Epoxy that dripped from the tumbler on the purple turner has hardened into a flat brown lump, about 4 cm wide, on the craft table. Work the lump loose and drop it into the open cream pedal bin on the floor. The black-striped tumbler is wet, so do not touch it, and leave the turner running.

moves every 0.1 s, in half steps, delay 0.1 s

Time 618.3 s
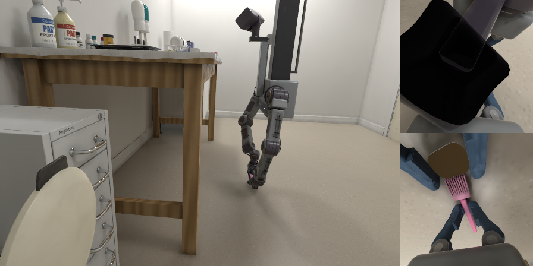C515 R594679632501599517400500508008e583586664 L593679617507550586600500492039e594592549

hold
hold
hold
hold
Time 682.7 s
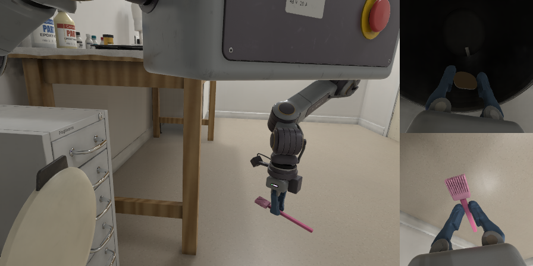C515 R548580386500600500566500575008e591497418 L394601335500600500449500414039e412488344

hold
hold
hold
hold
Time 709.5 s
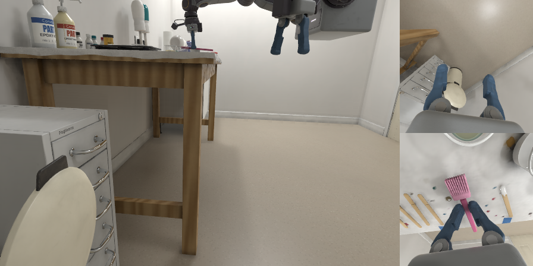C515 R490474551510599500500500600008e548414547 L545483392500600500542500409066e558382429

R500504500
R500508500
R500514500
R498520499501500503500
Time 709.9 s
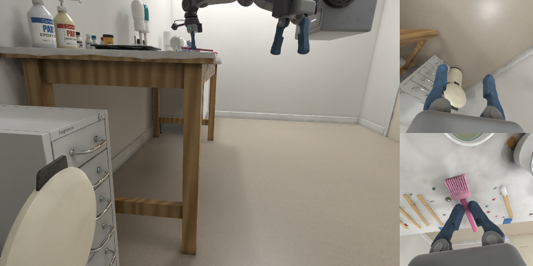C515 R490474551510599500500500600008e548414547 L545483392500600500542500409066e558382429

R497524501
R497526501
R499520502
R500516500
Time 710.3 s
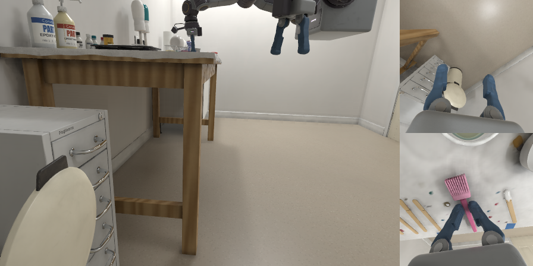C515 R490478551509600500500500600008e547416547 L545483392500600500542500409066e558382429

R500510500
hold
hold
hold
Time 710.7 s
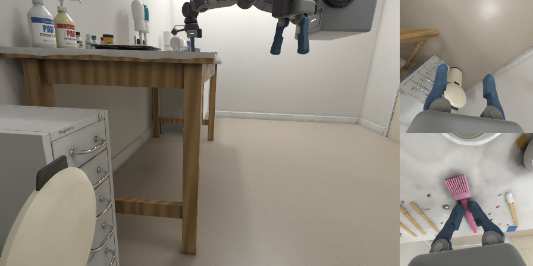C515 R490480551510600500500500600008e547417548 L545483392500600500542500409066e558382429

hold
hold
R500502500499500502525
hold
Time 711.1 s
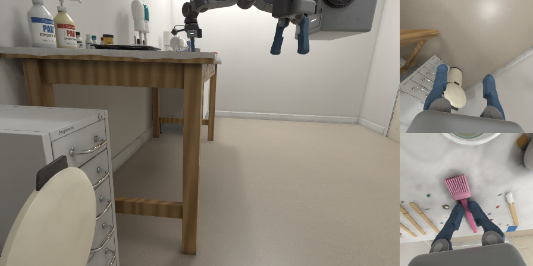C515 R490480551510600500500500600008e547417548 L545483392500600500542500409066e558382429

hold
hold
R498500499
hold
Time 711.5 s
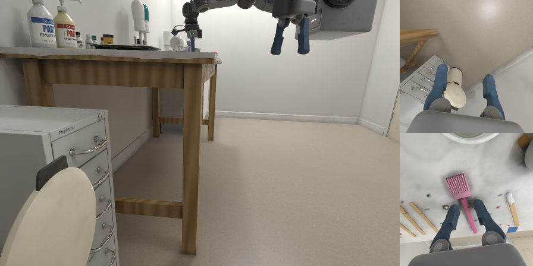C515 R490480551509600500500500600031e547416548 L545483392500600500542500409066e558382429

hold
hold
R500498500
R500492500
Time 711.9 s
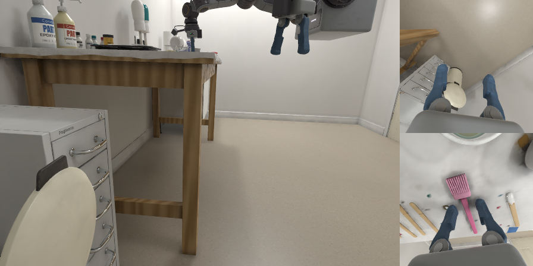C515 R490480551509600500500500600033e547417548 L545483392500600500542500409066e558382429

R502480501501500503500
R503464499501500507500
R506448501500500509500
R514434502499500511500
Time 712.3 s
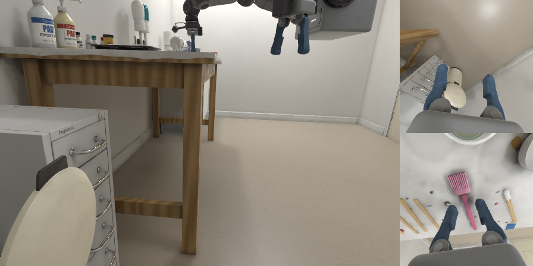C515 R490476550506600500500500600033e548414549 L545483392500600500542500409066e558382429

R530430507500500509500
R552432511499500506500
R579438515500500504500
R603448519
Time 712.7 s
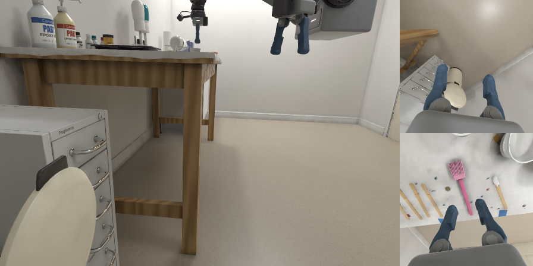C515 R496465552501600500501500600033e553401555 L545483392500600500542500409066e558382429

R621456525
R632468530
R631478532
R619488529e586476581
